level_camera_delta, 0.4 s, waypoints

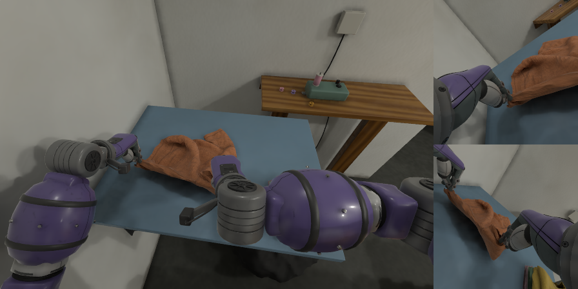R 7 431 257, -2 98 22, -8 -22 97, 0, tips 13 52 120, 23 50 126, 3 47 125, -13 47 122. L -245 468 360, 2 99 16, -9 16 -98, 0, tips 12 -49 121, 21 -45 124, 3 -49 126, -13 -47 122. Base. Head 8 48. Camera 544, 0 74 67, 100 0 0

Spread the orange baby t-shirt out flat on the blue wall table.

R498537463499500500501t508530479i495472484m503487492r500500500 L498524470499500500500t509467477i496524487m503515491r500500500 B500500500 E501500
